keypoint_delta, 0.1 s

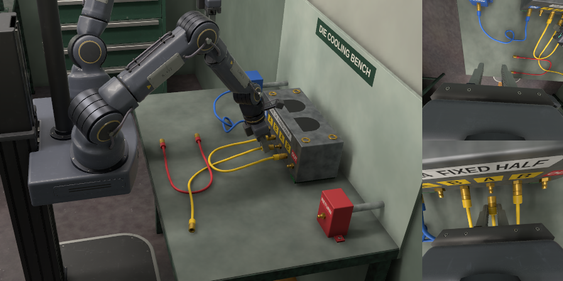R 210 977 1430, 33 94 9, 24 0 -97, 18. L 18 687 1723, 0 100 0, 24 0 -97, 40. Base. Camera 1034, 2 56 83, 100 -3 0

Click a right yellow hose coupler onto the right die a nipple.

R509500502501500492497500508 L500500500500500500500500500 B500500500
